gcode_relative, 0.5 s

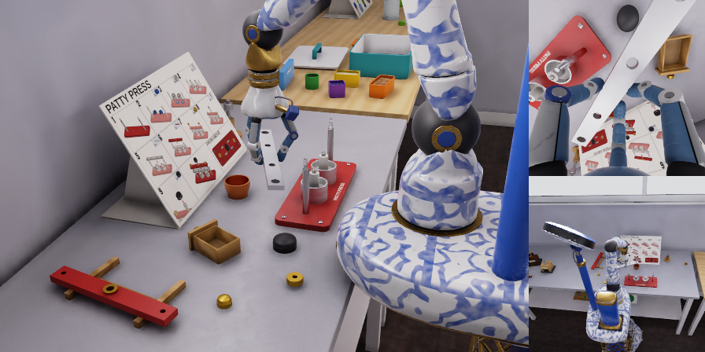R 400 -50 161, 0 2 -100, 92 39 0, 29, tips 0 -27 147, 15 14 144, -15 13 143. Base. Camera 42 1001 669, 29 -85 -45, -95 -31 -3

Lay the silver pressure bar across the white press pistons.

G91 G1 X-30.8 Y-124.0 Z20.3 A0.0 B-0.2 C-17.7 S14.1
